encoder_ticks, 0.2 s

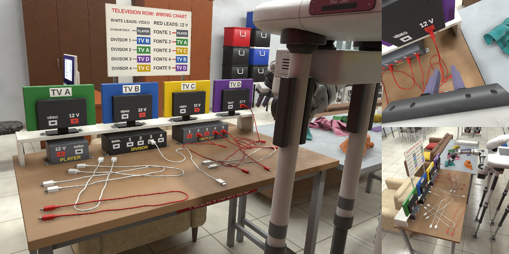R joints 93 109 -92 100 99 -56 19, 731 -354 201, 50 -9 -86, -16 -99 1, 27. Torso joints 636. Base. Camera -399 771 467, 82 -52 -25, -53 -85 3
3102,3289,1005,3189,3170,1409,2264,27,636,0,0,2048

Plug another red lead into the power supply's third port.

3105,3285,983,3266,3010,1370,2602,27,636,0,0,2048
